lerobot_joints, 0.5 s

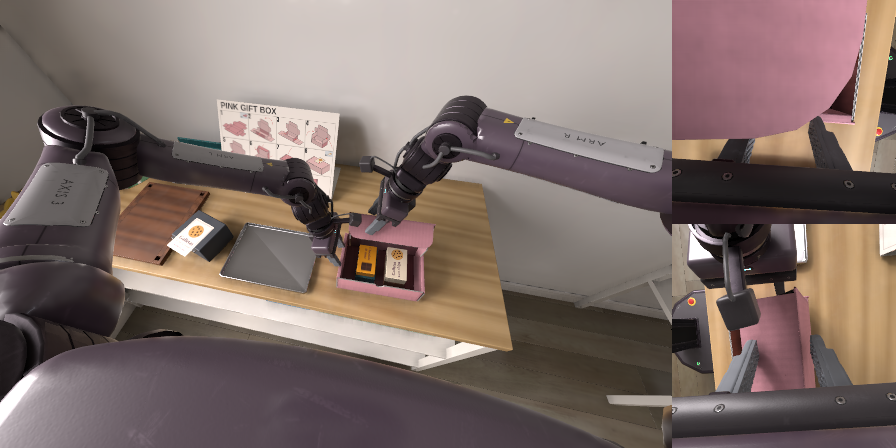R joints 95 28 -99 97 -64 11 70, 482 1 1075, -1 34 -94, 100 2 0, 50. L joints 89 37 -117 102 -47 1 65, 446 76 942, 1 -31 -95, -100 -2 0, 49. Torso joints 855. Base. Head 12 55. Camera 125 16 1555, 56 12 -82, 21 -98 0
{"right_j1.pos": 95.1, "right_j2.pos": 27.7, "right_j3.pos": -98.8, "right_j4.pos": 96.6, "right_j5.pos": -64.3, "right_j6.pos": 10.9, "right_j7.pos": 70.1, "right_grip.pos": 46, "left_j1.pos": 89.0, "left_j2.pos": 36.7, "left_j3.pos": -116.7, "left_j4.pos": 102.0, "left_j5.pos": -46.7, "left_j6.pos": 1.2, "left_j7.pos": 64.5, "left_grip.pos": 45, "t1.pos": 854.7, "forward.pos": 0.0, "left.pos": 0.0, "turn_left.pos": 0.0, "pan.pos": 12.0, "tilt.pos": 54.9}

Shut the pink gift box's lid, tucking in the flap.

{"right_j1.pos": 92.8, "right_j2.pos": 32.1, "right_j3.pos": -99.9, "right_j4.pos": 108.0, "right_j5.pos": -60.0, "right_j6.pos": -2.0, "right_j7.pos": 73.1, "right_grip.pos": 38, "left_j1.pos": 88.6, "left_j2.pos": 36.5, "left_j3.pos": -116.9, "left_j4.pos": 101.6, "left_j5.pos": -46.5, "left_j6.pos": 1.1, "left_j7.pos": 64.3, "left_grip.pos": 45, "t1.pos": 853.9, "forward.pos": 0.0, "left.pos": 0.0, "turn_left.pos": 0.0, "pan.pos": 12.0, "tilt.pos": 54.9}
